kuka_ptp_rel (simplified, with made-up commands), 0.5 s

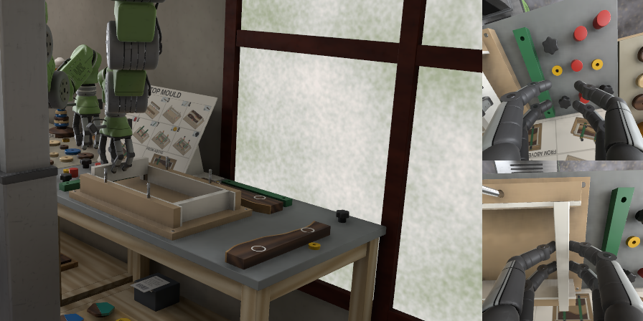R joints -59 30 5 60 141 117 109, 353 248 859, 1 0 -100, -1 100 0, 11, tips 19 -13 145, 18 14 146, -18 14 146, -18 -14 145. L joints 38 -17 50 72 131 134 -12, 380 431 892, 0 -1 -100, 26 97 -1, 34, tips 18 25 146, 18 -25 147, -18 -25 147, -18 25 147. Torso joints 794. Base. Camera -701 -1202 1333, 71 66 -24, 68 -73 4

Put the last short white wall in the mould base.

R: PTP_REL {A1 -0.03, A2 1.75, A3 -2.60, A4 -3.28, A5 2.97, A6 -5.60, A7 3.02}
R: GRIP(0.0)
R: SET_thumb({thumb_x 0.1, thumb_y -22.0, thumb_z 11.0})
R: SET_index({index_x 0.0, index_y 29.9, index_z 18.5})
R: SET_middle({middle_x 0.0, middle_y 30.6, middle_z 18.7})
R: SET_ring({ring_x 0.0, ring_y -30.2, ring_z 18.5})
L: PTP_REL {A1 0.01, A2 0.05, A3 -0.03, A4 -0.04, A5 0.02, A6 -0.02, A7 0.01}
L: GRIP(34.2)
